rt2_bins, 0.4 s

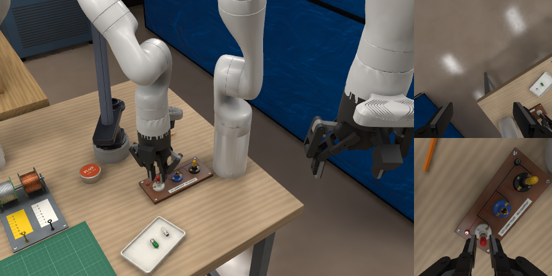R 146 143 61, 0 -1 -100, 33 94 -1, 20. L 409 475 330, 0 0 -100, 0 -100 0, 85. Camera 842 243 748, -77 2 -64, 1 100 2

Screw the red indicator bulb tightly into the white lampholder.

0 128 128 128 127 128 232 194 128 128 128 128 128 128 0
